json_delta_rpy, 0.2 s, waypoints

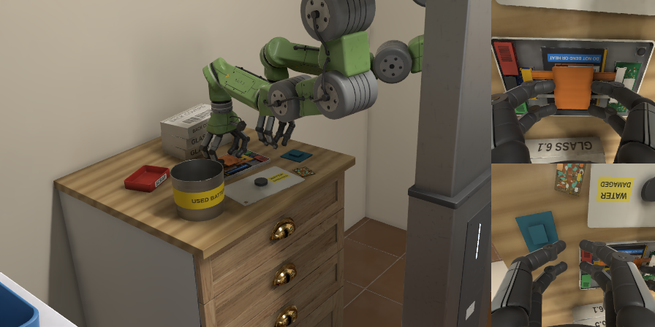R 429 4 955, 1 7 -100, 13 99 8, 18, tips 18 -17 146, 18 17 146, -18 17 147, -18 -17 146. L 520 117 915, -1 1 -100, 12 99 0, 45, tips 18 30 131, 18 -31 131, -18 -31 131, -18 29 131. Base. Camera -632 1231 1628, 63 -65 -41, -74 -67 -6

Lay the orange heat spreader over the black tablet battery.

{"right": {"position": {"x": -0.1, "y": 0.0, "z": 0.0}, "rotation": {"roll": 0.0, "pitch": 0.1, "yaw": 0.0}, "grip": 0.15, "thumb": {"thumb_x": 0.0, "thumb_y": -0.4, "thumb_z": 0.4}, "index": {"index_x": 0.0, "index_y": 0.7, "index_z": 0.1}, "middle": {"middle_x": 0.0, "middle_y": -0.3, "middle_z": -0.1}, "ring": {"ring_x": 0.0, "ring_y": -0.4, "ring_z": 0.4}}, "left": {"position": {"x": 0.3, "y": 0.1, "z": -4.8}, "rotation": {"roll": -0.1, "pitch": -0.4, "yaw": 0.1}, "grip": 0.24, "thumb": {"thumb_x": 0.0, "thumb_y": -5.7, "thumb_z": -1.9}, "index": {"index_x": 0.0, "index_y": 7.2, "index_z": -2.0}, "middle": {"middle_x": 0.0, "middle_y": 7.2, "middle_z": -2.0}, "ring": {"ring_x": 0.0, "ring_y": -5.7, "ring_z": -1.8}}, "base": {"forward": 0.0, "left": -0.1, "turn_left": 0.0}}
